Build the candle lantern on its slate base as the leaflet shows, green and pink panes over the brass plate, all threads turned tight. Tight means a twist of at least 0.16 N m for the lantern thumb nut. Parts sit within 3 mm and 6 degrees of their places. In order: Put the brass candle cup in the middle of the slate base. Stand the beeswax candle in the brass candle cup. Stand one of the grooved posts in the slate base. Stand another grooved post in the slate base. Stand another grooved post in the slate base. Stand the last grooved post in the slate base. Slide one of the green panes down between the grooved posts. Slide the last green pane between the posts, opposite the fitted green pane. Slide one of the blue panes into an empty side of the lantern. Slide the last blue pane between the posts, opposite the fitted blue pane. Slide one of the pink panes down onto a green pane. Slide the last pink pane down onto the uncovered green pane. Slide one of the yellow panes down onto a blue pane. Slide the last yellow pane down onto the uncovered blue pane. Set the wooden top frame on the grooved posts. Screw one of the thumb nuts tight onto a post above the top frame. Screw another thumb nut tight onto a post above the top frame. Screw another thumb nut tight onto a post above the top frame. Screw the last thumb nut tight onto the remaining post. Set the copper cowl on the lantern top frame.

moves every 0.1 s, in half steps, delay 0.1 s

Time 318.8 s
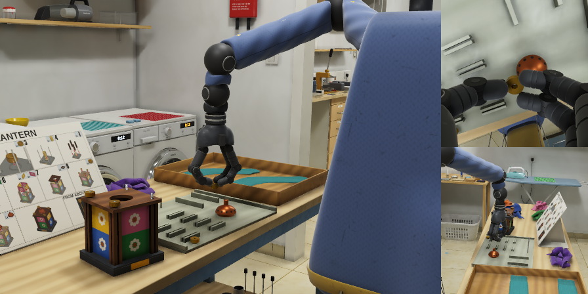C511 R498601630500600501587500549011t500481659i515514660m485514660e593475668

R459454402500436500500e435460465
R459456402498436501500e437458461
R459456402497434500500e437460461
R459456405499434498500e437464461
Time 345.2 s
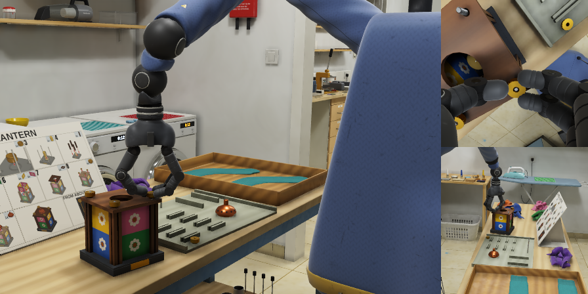C511 R463588551500600498600500504010t500481658i515513660m485515660e533447619

R499500496502602499500
R499500496502604499500e494530521
R497498497502604499500
R497498497502602499500
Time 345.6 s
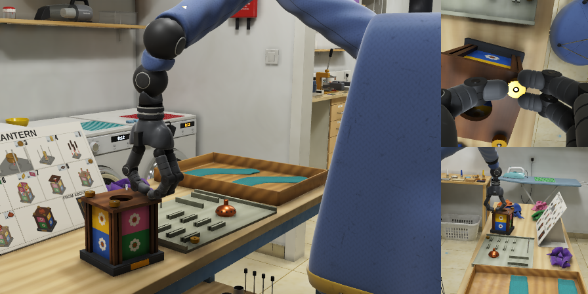C511 R463588552500600499576499435010t500482658i515513660m485515660e532453623

R499498498502602499500e495530519
R497498497502604499500
R497498497502602499500e494526515
R497498497500600500500
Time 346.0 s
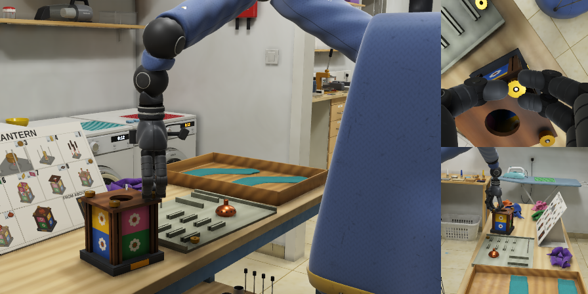C511 R464588552500600499512499401010t500481658i515513660m485515660e531459627

R497498497500600500500e497526515
R497498497500600500500
R497498497502600499500
R497498497500598497500e494526512
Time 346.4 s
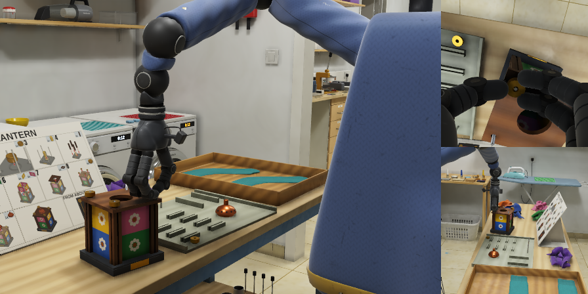C511 R464588552499600499443499418010t500481658i515513660m485514660e530464630

R497498497499598498500
R499498498500598500500e499522511
R499498498500598500500
R497498497502578499500
